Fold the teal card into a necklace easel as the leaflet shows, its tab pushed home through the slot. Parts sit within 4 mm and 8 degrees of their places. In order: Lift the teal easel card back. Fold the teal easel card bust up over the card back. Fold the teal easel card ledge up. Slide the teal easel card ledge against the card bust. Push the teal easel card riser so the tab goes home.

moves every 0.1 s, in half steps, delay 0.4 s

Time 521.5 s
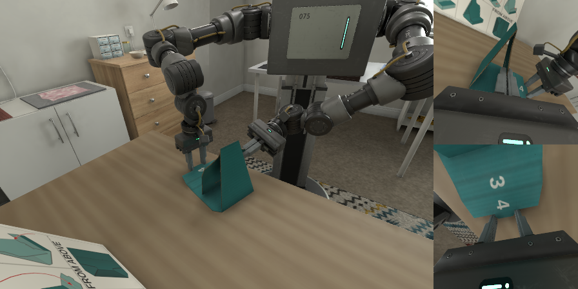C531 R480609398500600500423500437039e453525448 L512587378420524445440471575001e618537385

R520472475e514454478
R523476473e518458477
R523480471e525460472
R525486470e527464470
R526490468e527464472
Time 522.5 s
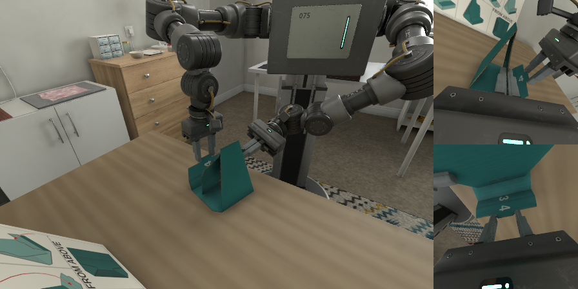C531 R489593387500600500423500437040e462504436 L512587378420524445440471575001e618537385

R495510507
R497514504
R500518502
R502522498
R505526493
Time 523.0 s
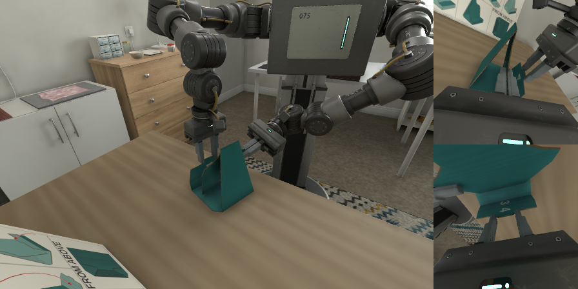C531 R491593385500600500423500437039e464502434 L512587378420524445440471575001e618537385

R510530490
R513536486
R513540484
R512530488
hold
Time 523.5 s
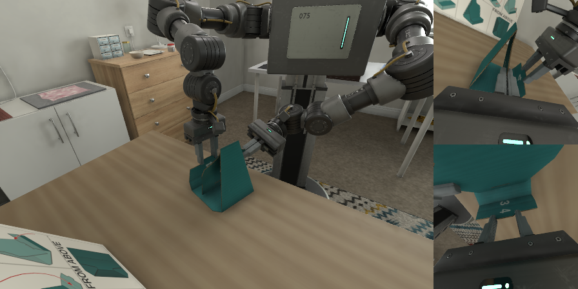C531 R490594385500600500423500437040e464503434 L512587378420525445440471575001e618537385

hold
hold
R502504500500500500510
R502502500500500500509
R500502500
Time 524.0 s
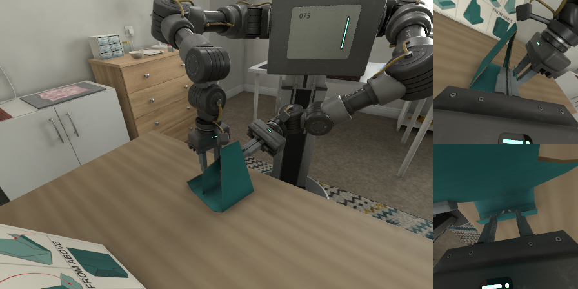C531 R493600382500600500423500437040e467506430 L512587378420524445440471575001e618537385

R498502500
R498500500
R498496498
R500490498
R498484498500498500500
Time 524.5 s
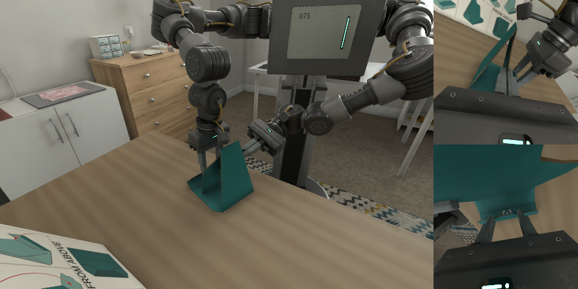C531 R493599382500600500423500437048e467506431 L512587378420525445440471575001e618537385

R493476507498488500500
R485470518494474501500
R473476530489458502500
R465486537486444502500e450476565
R460500544484432501500e444484578
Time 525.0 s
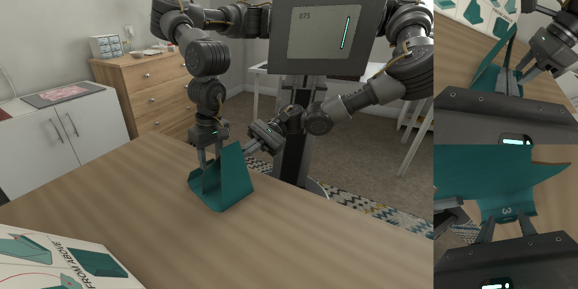C531 R493596382500600500424500435048e467504431 L512587378420525445440471575001e618537385

R459510548484428501500
R462520544484426501500
R467530539482426501500
R477538529482424501500
R487538516482426501500
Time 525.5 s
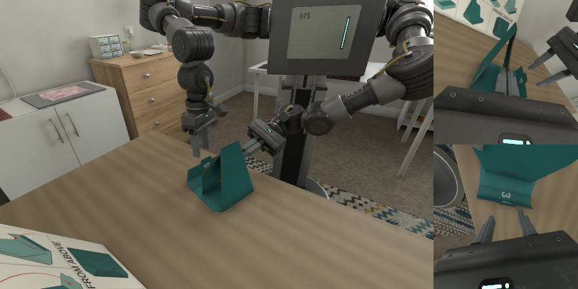C531 R485591392501599488463489408048e455499445 L512587378420524445440471575001e618537385

R498530498482428501500e486512532
R509522485484434501500
R519506475487448502500
R525496470492466501500
R528492466494480499500
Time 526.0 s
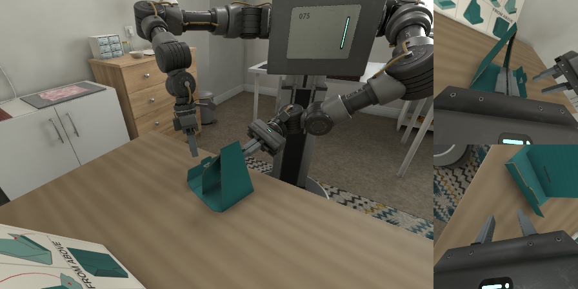C531 R478599400513596476529473408048e444506465 L512587378420525445440471575001e618537385

R526494466496490499500
R526500466
R526506466
R526514468
R523522471
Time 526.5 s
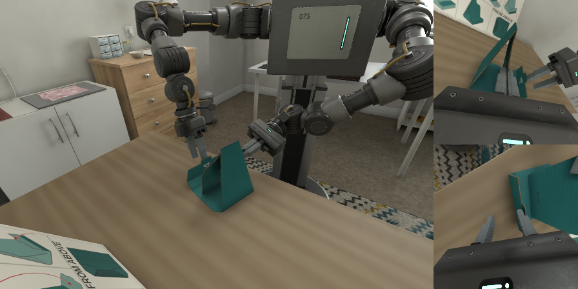C531 R484599393522594473560465427048e445507462 L512587378420525445440471575001e618537385

R516526478
R511524486
R505516493
R502508498502500500500
hold
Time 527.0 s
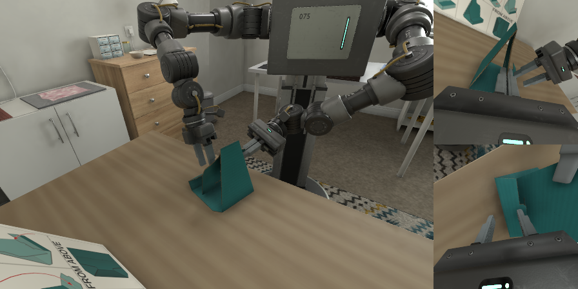C531 R491601385522594473560465428048e450508453 L512587378420525445440471575001e618537385

hold
R498504498
hold
R501506496500500500482
R506510491
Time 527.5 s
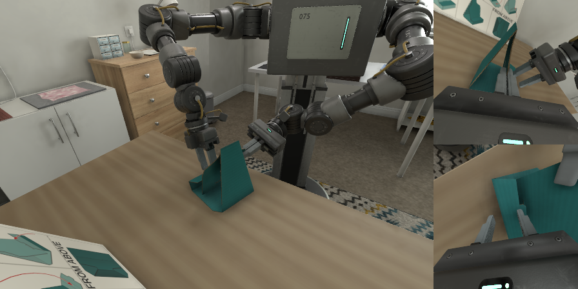C531 R492603384522594474560466428048e451510450 L512587378420525445440471575001e618537385

R508512489
R508512489
R506512491
R503510494
R503506494e505490493
R503504494
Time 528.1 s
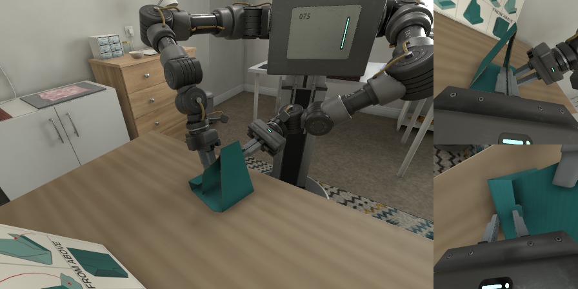C531 R493604382522594474560466428030e452510449 L512587378420525445440471575001e618538385

R503502494
R503504496
R503502496498500498500
R500500498495502495500
R500500498493500495500
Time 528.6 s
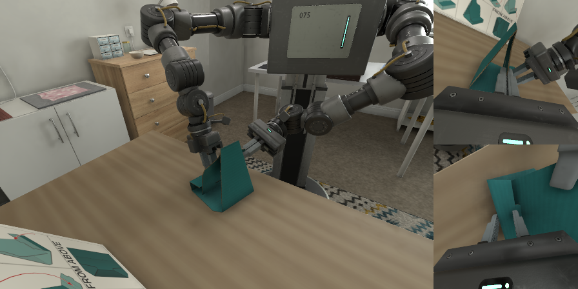C531 R494605381522594473560466428030e453510446 L512587378420524445440471575001e618537385

R501498496495500495500
R503498496493500495500
R501494496489500492500
R500494498491500492500
hold
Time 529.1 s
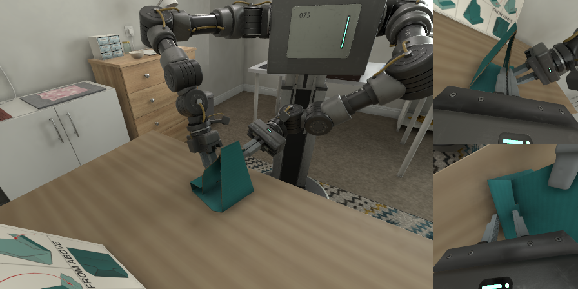C531 R494605380524592470559461429031e452511448 L512587378420525445440471575001e618537385

hold
hold
hold
hold
hold
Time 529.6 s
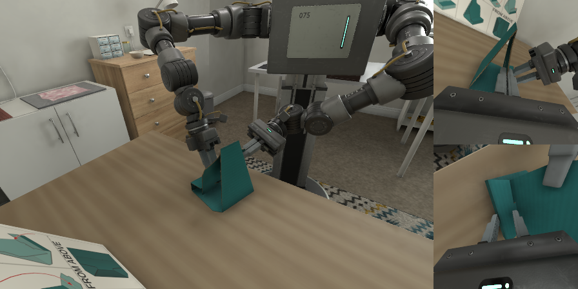C531 R495603380529589465556455431031e450512453 L512587378420525445440471575001e618537385

R500506498
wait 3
L502512498504500499500
L505512497506500501500
R498504498496500497500 L505512497508500503500
R500502498495500495500 L505510497510500504500
R500502498495500495500 L503510496511500504500
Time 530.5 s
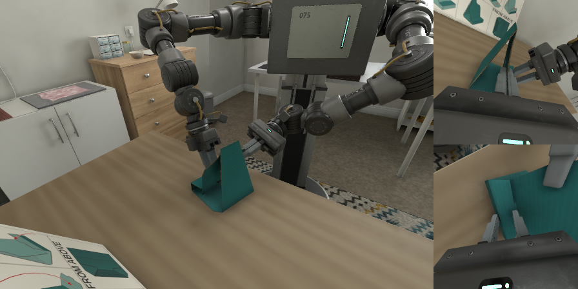C531 R495603380528589465556455431030e450512452 L512587378420525445440471575001e618537385

R501502496493500495500 L502510498511500506500
R501502496493500495500
R501502496495500495500 L500512498
hold
hold
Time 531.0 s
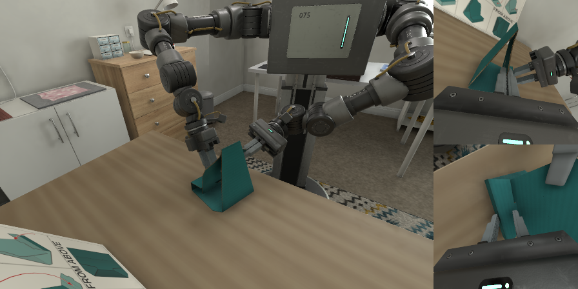C531 R495603380531587462555452432031e449513455 L513587377419524446441466573001e620538385

R498492502 L502506500502500500521
R495480507 L502502502
R489470514 L502502502502502500500
R484464520 L500498502
R480466525
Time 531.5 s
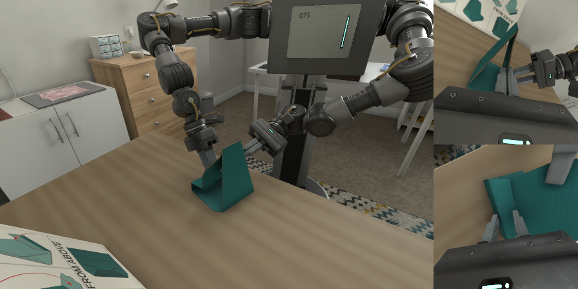C531 R495603380533585459554447434031e447515457 L513587377419524447442463573002e620539385

R477468529 L504500503
R477474530 L511500506
R477478530 L520498512
R480482525 L535492522e524502488
R487488518e494486525 L550488531e541516487
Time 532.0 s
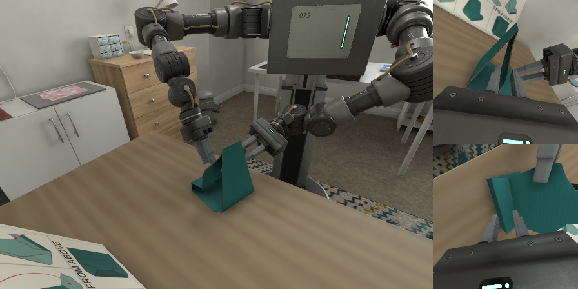C531 R491595384533585459554447434030e444510464 L513587378418524448442463573023e621538384

R494494509 L555488536e544530491
L553486533e541534497
L544492528e534538502
L531494520e528532503
L516498511e514518502
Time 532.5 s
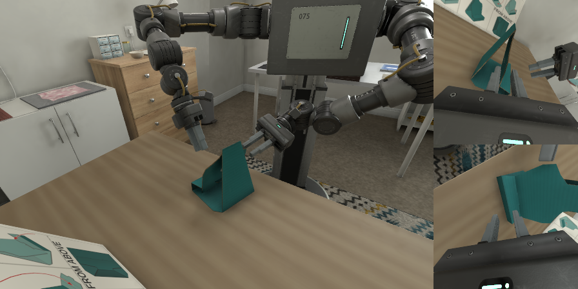C531 R486589391533585459554447434030e441508473 L520585382418524448442463573023e626540382

hold
R500502500
hold
hold
hold
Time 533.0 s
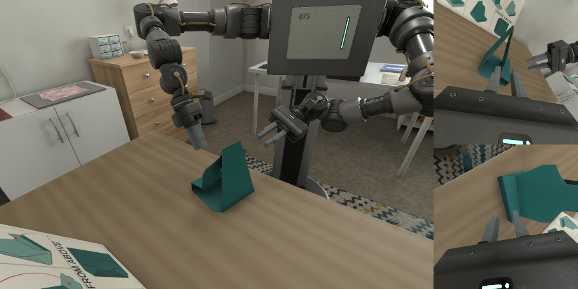C531 R485588391533585459554447434030e441507474 L530582389418524448442463573023e634548382

L500502500
R500500500
hold
hold
hold
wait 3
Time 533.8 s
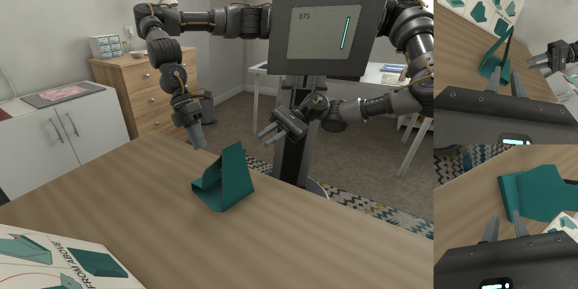C531 R485588391533585459554447434030e441507474 L530582389418524448442463573023e634548382

hold
hold
hold
hold
hold
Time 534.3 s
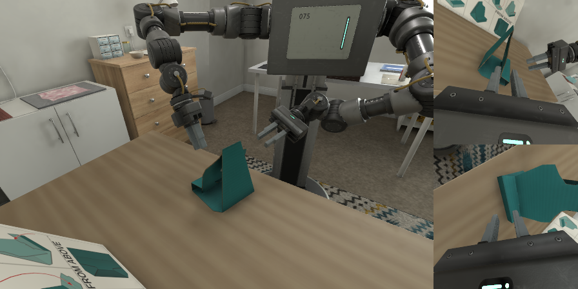C531 R485588391533585459554447434030e441507474 L530582389418524448442463573023e634548382

hold
hold
hold
hold
hold
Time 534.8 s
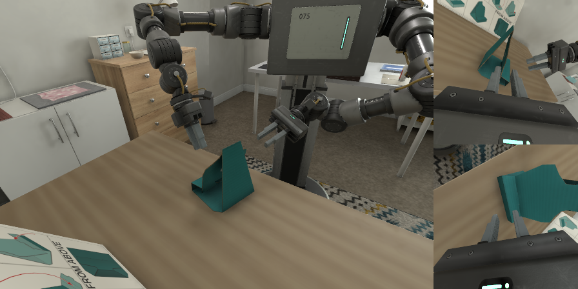C531 R485588391533585459554447434030e441507474 L530582389418524448442463573023e634548382

done
